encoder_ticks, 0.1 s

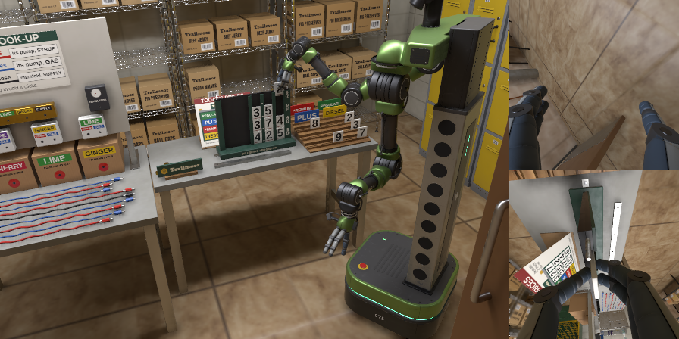R joints -17 53 84 -16 -95 -127, 744 -3 1071, 21 37 -90, -83 55 4, 4, tips 0 -11 146, 12 10 147, -12 10 147. L joints 90 -17 121 0 -107 -1, 86 562 693, 1 59 -81, -2 -81 -59, 126, tips 0 75 145, 12 -74 147, -12 -74 147. Torso joints 501. Base. Camera -478 1674 1760, 56 -66 -49, -78 -62 -6
1852,2654,3008,1868,964,603,4,0,-11,146,12,10,147,-12,10,147,3068,1852,3420,2050,827,2039,126,0,75,145,12,-74,147,-12,-74,147,501,0,0,2048

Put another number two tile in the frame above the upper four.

1852,2659,3007,1868,961,602,10,0,-15,146,12,13,147,-12,14,147,3067,1852,3420,2050,828,2039,126,0,75,145,12,-74,147,-12,-74,147,501,0,0,2048
